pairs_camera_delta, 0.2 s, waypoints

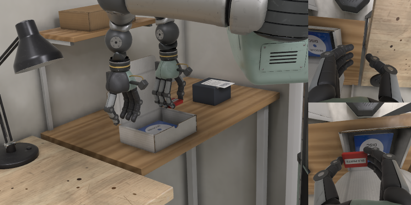R 57 -5 1576, 6 94 32, -66 28 -69, 59, tips 0 -50 145, 23 18 147, 0 26 147, -23 26 147. L -94 44 1385, 2 94 34, -66 27 -70, 30, tips 0 24 145, 23 -23 146, 0 -24 147, -23 -23 147. Base. Camera 616, -6 -95 -32

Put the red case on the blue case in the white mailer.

R: position x=-36 y=+26 z=-21 rotation rx=-0.1 ry=+0.2 rz=+0.6 grip=-14 thumb thumb_x=+0 thumb_y=+15 thumb_z=+0 index index_x=+0 index_y=+0 index_z=+0 middle middle_x=+0 middle_y=-12 middle_z=-3 ring ring_x=+0 ring_y=-11 ring_z=-2 | L: position x=+0 y=+0 z=+0 thumb thumb_x=+0 thumb_y=+0 thumb_z=+0 index index_x=+0 index_y=+0 index_z=+0 middle middle_x=+0 middle_y=+0 middle_z=+0 ring ring_x=+0 ring_y=+0 ring_z=+0 | base forward=+0 left=+0 turn_left=+0.0
